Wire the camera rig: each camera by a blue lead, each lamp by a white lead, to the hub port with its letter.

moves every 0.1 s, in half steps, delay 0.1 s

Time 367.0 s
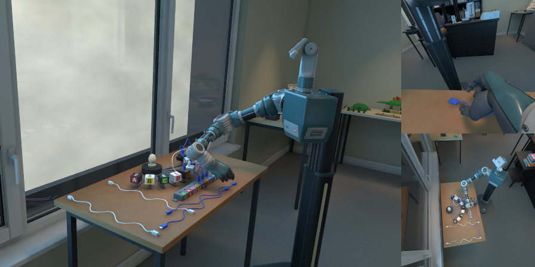C515 R548663659546573550574500432020t515522624i515571625m506543574r490540566l478539559e542611719

R516510513499498498500
R529522527497498497500
R537532535496496495500
R533534530496496495500
R522532519497496497500
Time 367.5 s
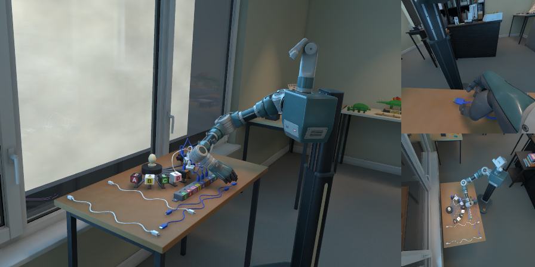C515 R553668665547573550575497434020t515522624i515571625m506543574r490540566l478539559e545613723

R512526508
R505520502
R502518499
R502514499
R504514500500500500500
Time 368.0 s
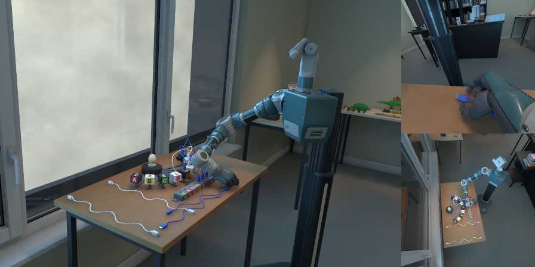C515 R555674667547574549576495435020t515522624i515571625m506543574r490540566l479539559e547615724

Rl500500501
R503512501
Rl499500502
Rt499500500
R505510502t499502500i500497500
R505508502t499504500i500495500l499500501
Rt499504500
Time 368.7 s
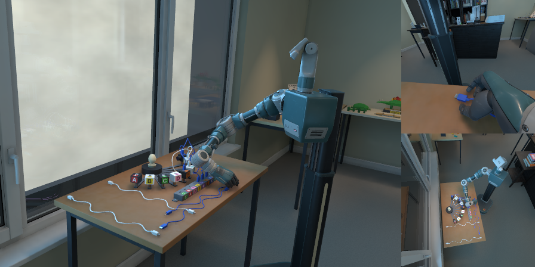C515 R555674667546575547576494435020t516523624i515571625m506543574r490540566l480539559e548616724

R506508504t499504500i500495500
R508510504t499504500i500495500
Rt499504500i500495500
R507512506t499504500i500495500
Rt499504500i500495500
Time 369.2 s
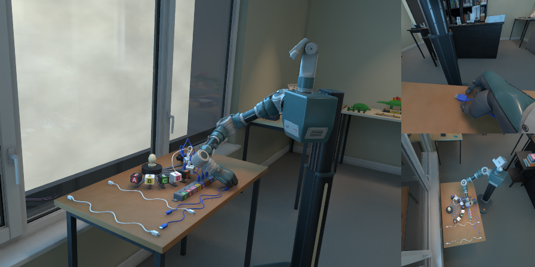C515 R555674667546575547576494435010t516528624i515563625m506543574r491540566l480539559e548616725

Rt499504500i500495500
Rt499502500i500498500
Rt500509497i502491496m500500499r500500499l499500500
Rt501518493i504481492m500500497r500500497l499500498
Rt502525490i505475489l500500497
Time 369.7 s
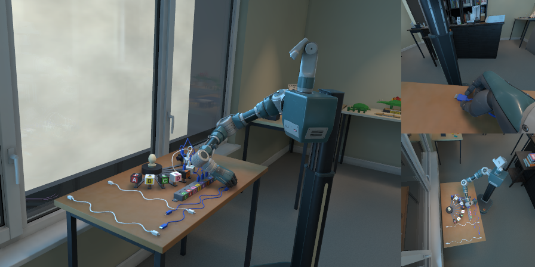C515 R555674667546575547576494435005t516531625i516559626m506543574r491540566l480539559e548616725

Ri503477490m500500497r500500497
R506510504m500500497r499500497l500500498
R506506504507500497500m500500497l500500498
R504488505t502523491i501478490m500500497r500500497l500500498
R504464505m500500497l500501498e492482512
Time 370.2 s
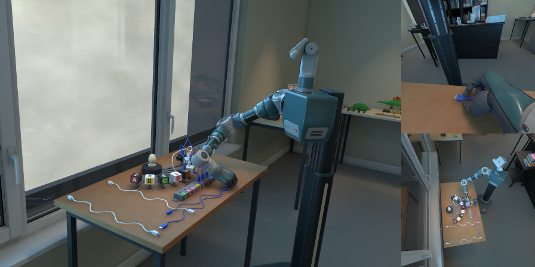C515 R555674667546575548576494436000t515536623i520555625m506543569r490540561l480539555e548616725

R501430502499506503500t503513495i501479490m500500497r500501497l500501498e492466531
R497404503493512509500t502504499i502484493m500500497l500501498e497456550
R492388507487520516500t501501500i502487495m500500497r499501498e507446570
R489382511482526520500t500504500i502486495m500501498l500501499e515442580
R489390506479530525500t500510497i502486494m500501498r500501499e524442581
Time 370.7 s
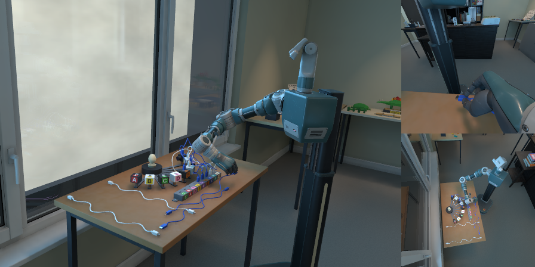C515 R554656668545579541571496430000t515536623i516556625m507544565r490541558l479540552e547607735

R496408500479532529500t501515495i503485493m500501499e531448576
R504428488480534531500t501518493i503483492r500501499l500501499
R511446477481534530500t501519493i504481491r500501499
R513464465483534534500t501520492i505478489
R511478460485534535500t500516494i504480490r499501499
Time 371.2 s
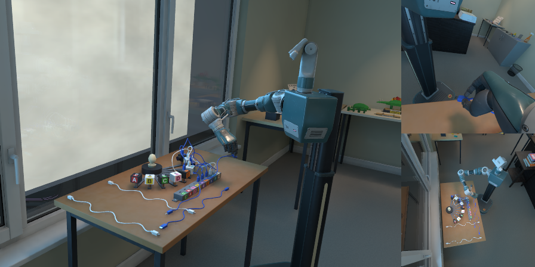C515 R553634666530594513549497413000t515536623i516555625m507545563r490542556l478542551e555594754

R505490457487534535500t499512496i503482492r499501499
R495496457490534536500t499515494i504480490
R476498458491534538500t500517494i505477489
R460498462492532537500t500519493i505476488
R441500467495532538500t500518493
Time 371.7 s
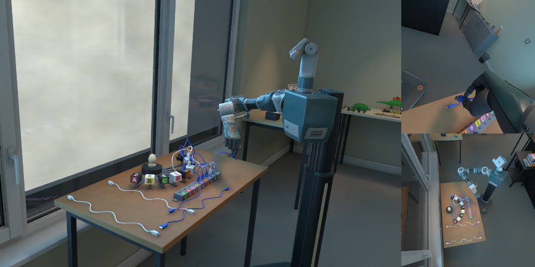C515 R551631655499600498521498402000t515537623i516556625m507545563r490543556l478542551e558591758

R424502469497534537500
R408506470499534539500
R400512471502534540500
R396520468504534539500
R396530462506534538500
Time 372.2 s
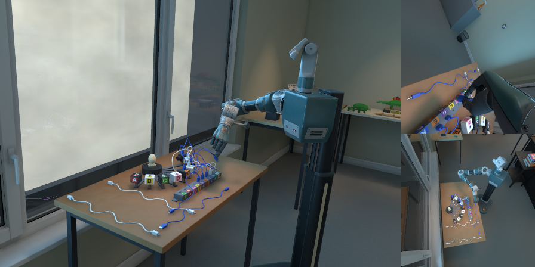C515 R528632647466594501492498400000t515537623i516556625m507545563r490543556l478542551e553596751

R404540455510536539500t499517493i505475487e469550422
R416550448512536538500
R432562444514534537500
R449574444516532537500
R471580455516528532500
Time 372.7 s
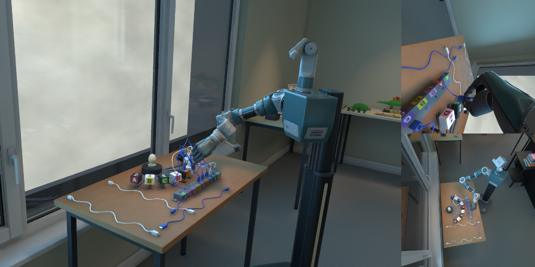C515 R503642635441577522462497407000t514537623i516556625m507545563r490543556l478542551e546610729

R487578471514524525500
R498562488510514515500t498517494
R501540497t498514495i504478489
R501520502t497511496i503480490
Rt499505499i502488495m500500499
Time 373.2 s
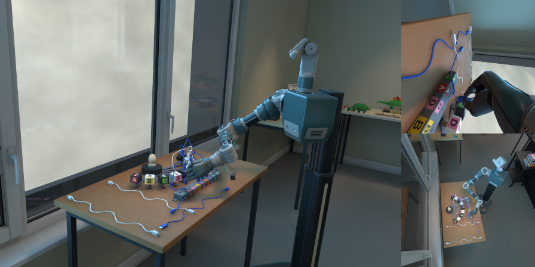C515 R498658629433563539448497415000t513536623i517556625m507545563r490543556l478542551e549622713

Rt502504499i500490496
R503500497t506505499i497492496
hold
hold
hold
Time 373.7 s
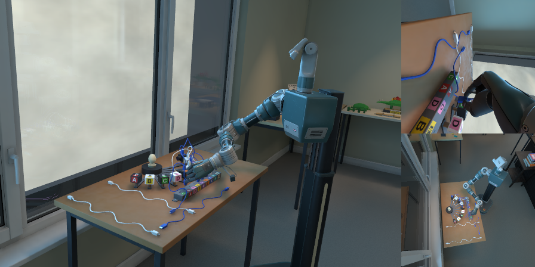C515 R498659629433563539448497415001t513534624i517555624m507545562r490543556l478542551e549622713

Rt500508497i502490496m500500501
hold
R502500499498506501500e496498495
R501502497495516504500
R500502494492522507500
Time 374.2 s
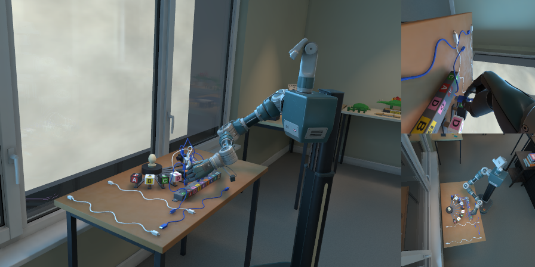C515 R498659629433563540446497416001t514534623i517555624m507545563r490543556l478542550e549622713

R502504493492524507500t499507498
R500504496492526507500
R500504496491526505500
R500502494491526505500
R500502494492526507500
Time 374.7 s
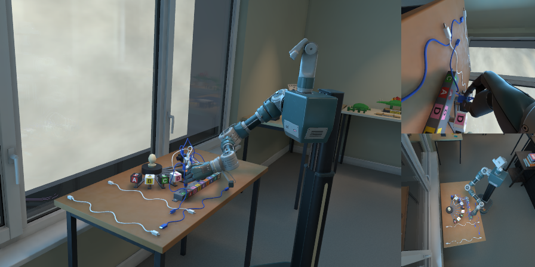C515 R498660628440563549430488430001t513534623i517555624m507545563r490543556l478542551e551627704

R500504496494526507500
R500504496494526507500
R500502496494522507500
hold
hold
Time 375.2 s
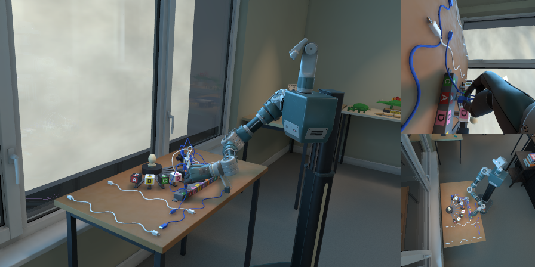C515 R498662628449564558417479449001t512534623i517555624m507545563r490543556l478542551e554630695

hold
hold
R502500499501490497500
R503500501503482497500e490490529
R503498503505478496500
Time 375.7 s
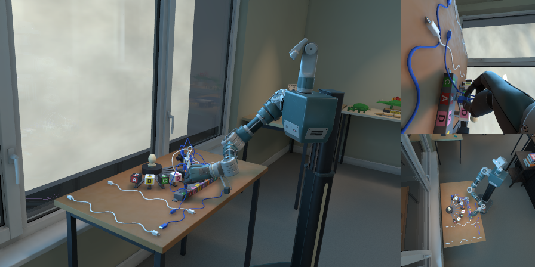C515 R498662628448564557417480448001t512534623i517555624m507545563r490543556l478542550e554630695

R503498503505476496500
R504498500503476497500
R505498502503478497500
R503498503503478497500
R503500501503478497500
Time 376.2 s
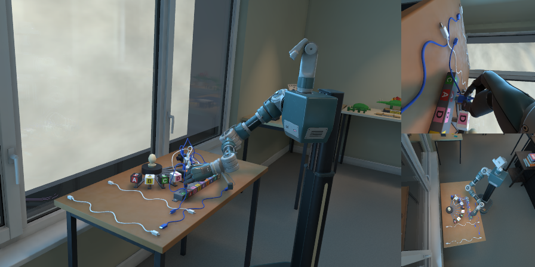C515 R498662628440564548429484431001t512534623i517555624m507545563r490543556l478542551e552628705

R503500501503486497500
hold
hold
hold
R504500499496500506500
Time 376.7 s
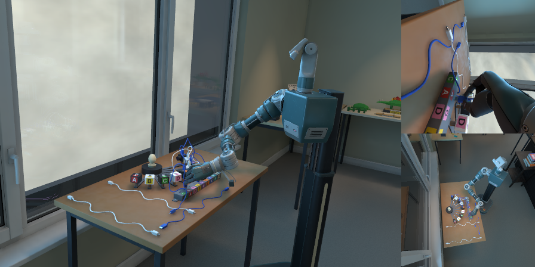C515 R498662629436564542436487424001t512534623i517555624m507545563r490543556l478542550e551626709

R504500499491500510500
R504502499
R500504500t501507499
R497504499
R497504499
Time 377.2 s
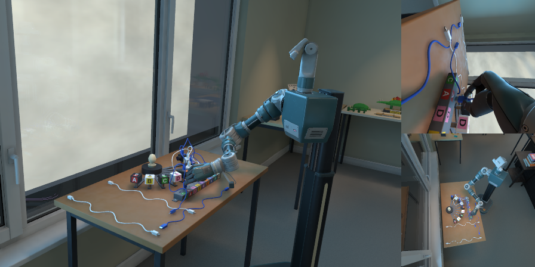C515 R498662629434563540437481425001t512534623i517555624m507545563r490543556l478542551e552627710

R498502501
R496502501t502508498
R496502501t503511497i502487495
R496502500t504514496i502485494
R499504498t504516494i502483492
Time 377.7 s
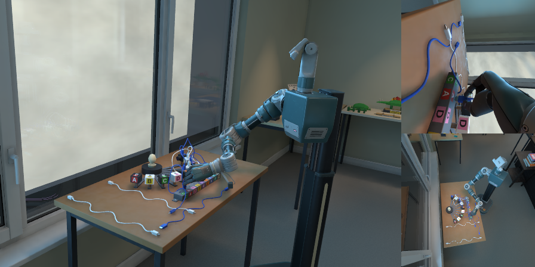C515 R497663629433563540437481425000t511534624i517555624m507545563r490543556l478542551e552627710

R503504497t505518494i503480491
R506504500t506520493i505477489
R507504502t506520493i505476488
R505506502i505475487
hold
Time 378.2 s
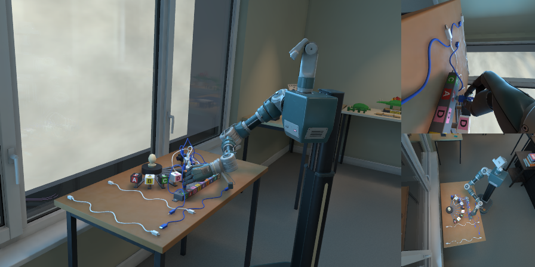C515 R497663629433563540437481425000t511537623i516556625m507545563r490543556l478542551e552627710

R502506499
hold
hold
hold
R502500499
R505494496499500498500
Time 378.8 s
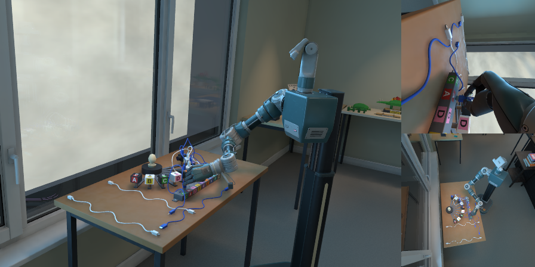C515 R497663629433563540437481425000t511537623i516556625m507545563r490543556l478542551e553627710

R515488494496498495500e494492507
R527480492493492492500t504515495i504478489
R536480493490486485500t501507498i502485493m500500499
R539486496486480475500t500504499i502488495
R534492500487476466500
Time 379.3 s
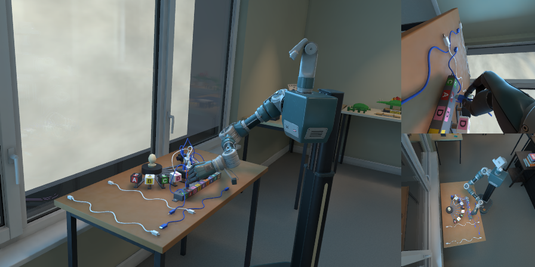C515 R502660627436569533440482422000t515536623i516556625m507545563r490543556l478542550e552626713

R530494501489472464500t499509498i502488495
R527492503490468461500t500512496i503486494m500500501
R526494505493466460500t500515495i503483493
R524494506496466461500t501517494i503481491
R522496507498466460500t501518493i503478489e478444534
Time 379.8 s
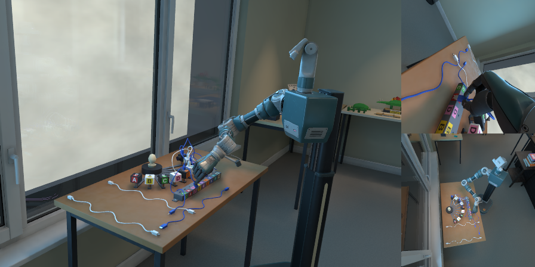C515 R510659627456589512458491410000t514535624i518555625m507545563r490543556l478542550e550618726

R519498512498466460500t502520492i504476487
R520500514497466458500
R521502516497468458500i504475487
R521502516498468460500t501518493
R522506519498470460500
